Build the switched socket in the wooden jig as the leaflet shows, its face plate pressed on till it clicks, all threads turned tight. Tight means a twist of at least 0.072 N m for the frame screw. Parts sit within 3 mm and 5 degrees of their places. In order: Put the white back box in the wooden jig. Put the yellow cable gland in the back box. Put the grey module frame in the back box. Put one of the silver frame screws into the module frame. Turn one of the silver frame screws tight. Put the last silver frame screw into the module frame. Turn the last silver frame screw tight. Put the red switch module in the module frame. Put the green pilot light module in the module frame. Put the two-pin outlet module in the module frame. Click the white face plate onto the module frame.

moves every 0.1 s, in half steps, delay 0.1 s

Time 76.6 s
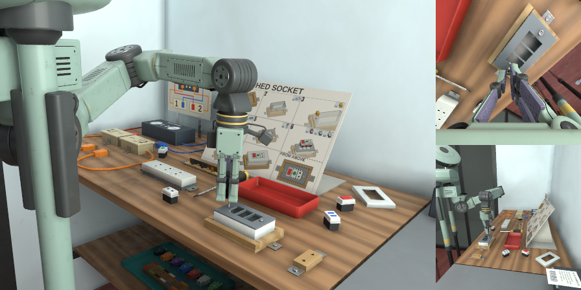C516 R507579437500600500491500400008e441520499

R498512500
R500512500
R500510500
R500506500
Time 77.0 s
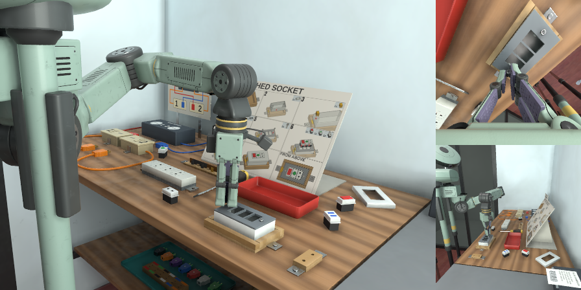C516 R507581437500600500491500400008e442520499

hold
R500500500
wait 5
R501500504500546500500
R503500507498592500500
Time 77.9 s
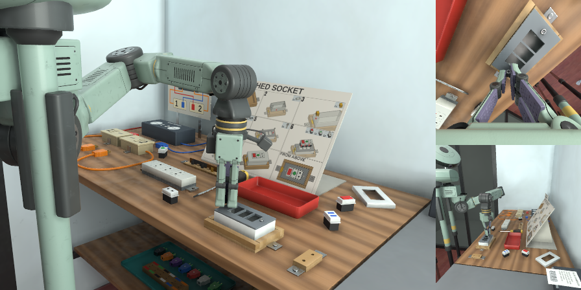C516 R507581438500600500479500402008e442522499

R504500507498612500500
R505500505500612500500
R505502503500614498500
R505502503500616498500
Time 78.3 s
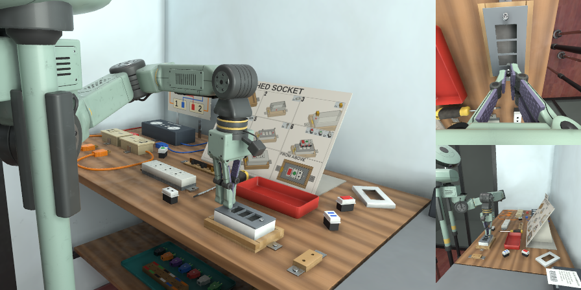C516 R508581439500600500420500440008e443528501

R508502502500616500500
R508500502500614500500e509506498
R508500500500614500500e506502499
R506502499500612500500e511510498
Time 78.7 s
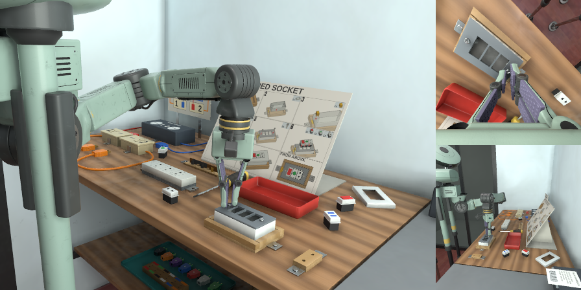C516 R509581439500600500402500521008e445534501

R507502497500612500500e504494499
R505502495500614498500e505492497
R505502495500612498500
R503502495500614500500e504496499
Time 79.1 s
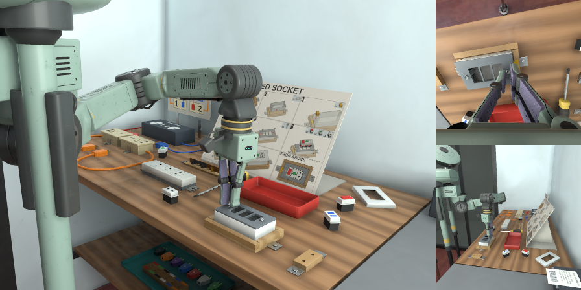C516 R510581438500600500450500586008e446534501

R503502495500612500500e502490499
R501502494500612500500
R499500494498612500500
R499500496498606500500
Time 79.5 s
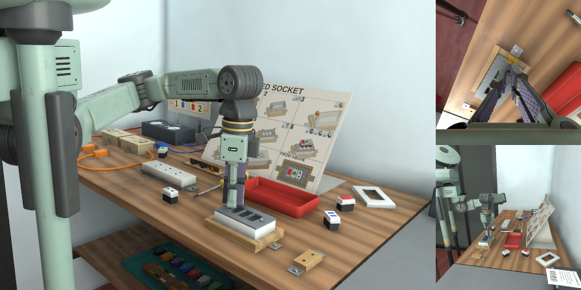C516 R510581437500600500539500592008e449536500

R499502496500570500500
hold
hold
hold
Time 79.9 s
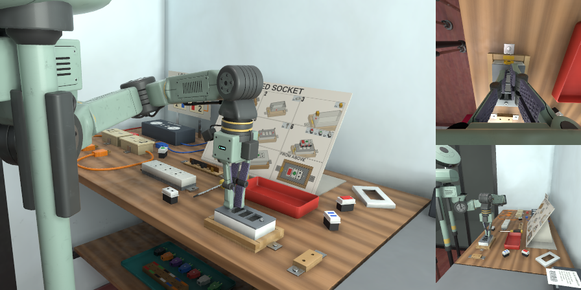C516 R510581436499600500565500576008e450539500

R500502500500500498508
hold
hold
hold
R501500502500472500500
